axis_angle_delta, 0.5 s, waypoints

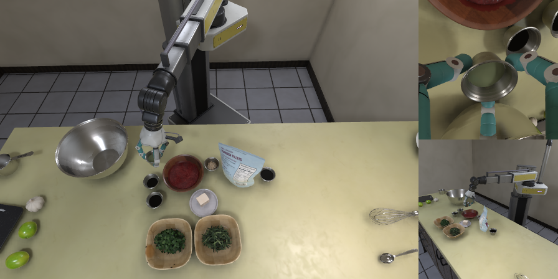R 420 -685 81, 8 -32 -94, 8 -94 33, 44, tips 0 -29 146, 26 15 146, -27 15 146. Camera 855 -802 787, -41 38 -83, 71 71 -2

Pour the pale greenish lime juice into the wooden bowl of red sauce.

position: 0.0 0.0 0.0; gripper: 2.9; thumb: 0.0 0.8 -0.3; index: -0.8 -0.5 -0.3; middle: 0.9 -0.7 -0.4
